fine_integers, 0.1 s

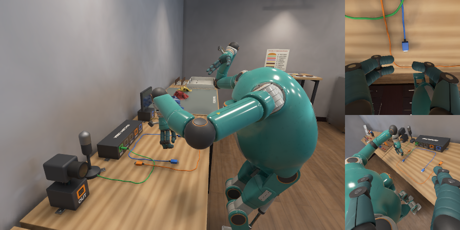R 231 -211 399, 40 77 -50, 71 -60 -37, 126, tips 0 -75 146, 12 74 147, -12 74 147. L 422 239 97, -23 1 -97, -10 -99 1, 34, tips 0 27 130, 12 -24 130, -12 -24 130. Base. Camera 269 982 518, 19 -92 -34, -98 -20 0
23099,-21060,39895,-21235,-7240,-9396,12610,0,-7490,14558,1152,7364,14674,-1151,7364,14674,42234,23908,9673,-31140,1603,3700,3378,0,2702,13012,1152,-2386,13038,-1151,-2386,13038,0,0,0

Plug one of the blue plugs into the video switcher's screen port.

23085,-21066,39929,-21218,-7241,-9401,12610,0,-7487,14560,1152,7360,14675,-1151,7360,14675,42543,23692,8027,-30235,236,6083,3392,0,2579,12965,1152,-2529,13082,-1152,-2529,13082,-21,12,0
